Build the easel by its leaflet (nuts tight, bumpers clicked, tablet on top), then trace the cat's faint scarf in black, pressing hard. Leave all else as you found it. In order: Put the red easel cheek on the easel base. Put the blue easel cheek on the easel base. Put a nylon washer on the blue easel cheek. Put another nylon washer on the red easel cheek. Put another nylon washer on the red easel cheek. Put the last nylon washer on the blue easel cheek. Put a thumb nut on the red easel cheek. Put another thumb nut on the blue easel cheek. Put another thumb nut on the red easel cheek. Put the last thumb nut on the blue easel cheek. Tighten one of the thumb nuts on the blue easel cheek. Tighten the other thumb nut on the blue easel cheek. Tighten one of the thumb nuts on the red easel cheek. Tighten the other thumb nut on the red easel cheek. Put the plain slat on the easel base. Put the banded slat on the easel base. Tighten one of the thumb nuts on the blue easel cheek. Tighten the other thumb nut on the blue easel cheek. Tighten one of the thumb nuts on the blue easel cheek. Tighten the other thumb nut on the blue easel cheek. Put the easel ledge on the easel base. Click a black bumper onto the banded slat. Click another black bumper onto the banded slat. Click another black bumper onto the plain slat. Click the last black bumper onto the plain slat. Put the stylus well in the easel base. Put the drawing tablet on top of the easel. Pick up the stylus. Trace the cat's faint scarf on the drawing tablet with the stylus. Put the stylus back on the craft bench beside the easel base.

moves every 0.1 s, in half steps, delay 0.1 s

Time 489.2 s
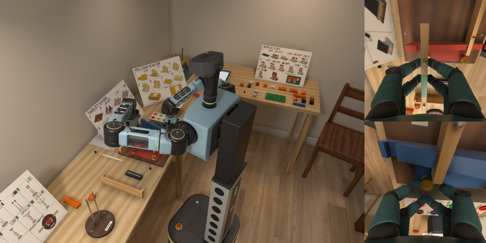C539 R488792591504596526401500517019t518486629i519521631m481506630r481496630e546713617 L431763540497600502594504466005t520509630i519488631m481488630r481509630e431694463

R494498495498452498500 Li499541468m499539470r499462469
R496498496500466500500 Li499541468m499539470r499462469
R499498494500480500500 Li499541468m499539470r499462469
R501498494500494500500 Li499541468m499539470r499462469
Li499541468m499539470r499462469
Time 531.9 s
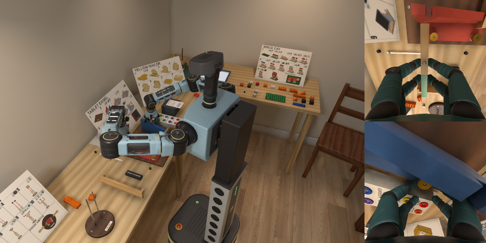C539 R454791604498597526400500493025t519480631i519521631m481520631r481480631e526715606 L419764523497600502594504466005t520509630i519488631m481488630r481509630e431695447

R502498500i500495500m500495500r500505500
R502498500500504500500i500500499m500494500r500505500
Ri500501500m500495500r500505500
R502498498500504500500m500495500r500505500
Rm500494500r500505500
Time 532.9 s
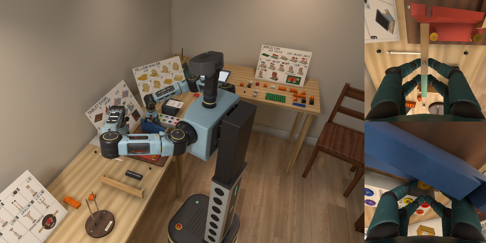C539 R454791604499597526400500498026t518478632i519520631m481506632r481492631e526715606 L419764523497600502594504466005t520509630i519488631m481488630r481509630e431695447

R506498499500540500500t501524489i500466482m500469478r500530479
R506498499500542500500t500531483i500458471m500461465r500539466
R506496497500544500500t500529485r500537468
R506496497500544502500i500459472r500537468e487500489
R506496497500546502500
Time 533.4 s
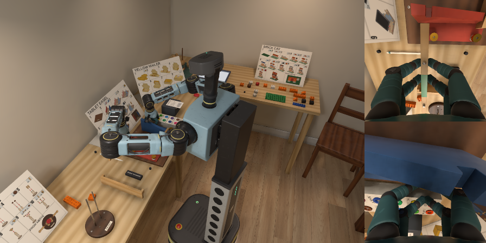C539 R455791604508597525404500529019t518482630i519517630m481504630r481495630e524716604 L419764523497600502594504466005t520509630i519488631m481488630r481509630e431695447

R506496497500546500500
R506496497500546500500
R506496497500544500500
R505496494500544502500
R505496494500542500500
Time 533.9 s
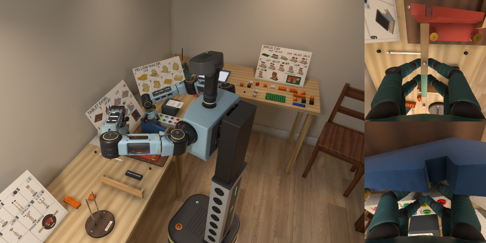C539 R456791603514597521417500556019t518481630i519517630m481504630r481495630e522717602 L419764523497600502594504466005t520509630i519488631m481488630r481509630e431695447

R502496496500530500500
R502496498500518500500
hold
hold
hold
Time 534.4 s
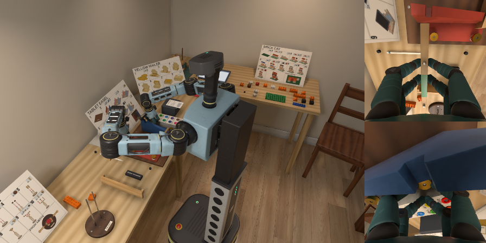C539 R457791603518597519427500569019t518481630i519517630m481504630r481495630e521718601 L419764523497600502594504466005t520509630i519488631m481488630r481509630e431695447

R500496498500498502500t500516494i500477489m500478486r500522487
R500496498500496502500t500501500i500501500m500500501r500501500
R500496500500494502500t500498500i500502500m500502500r500498500
R500498500500494500500t500496500i500504500m500504500r500496500
R500498500500494500500t501492500i500508500m500513499r500487500
R502498500500494500500t501491500m500517500r500484500
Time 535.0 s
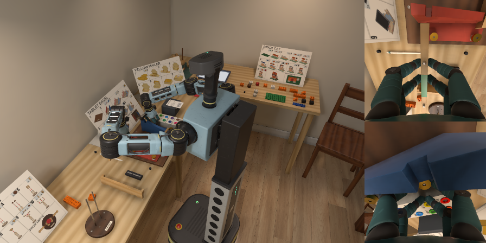C539 R457791603517597519425500566029t518476631i519521631m481510631r481489631e521718601 L419764523497600502594504466005t520509630i519488631m481488630r481509630e431695447

R502498500500494500500t501495500i500503500
R502500500500490500500t500502500r500492500
R500500502500468500500t500505500m500504500
R498500504500442500500e509490511
R495498506500422500500
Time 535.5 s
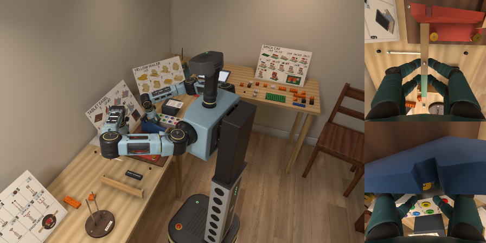C539 R456791603514597522415500553034t518475631i519525631m481524631r481476631e522717602 L419764523497600502594504466005t520509630i519488631m481488630r481509630e431695447

R494498503500416500500
R492498501500414500500
R492500499500418500500
R496498500500442500500
hold
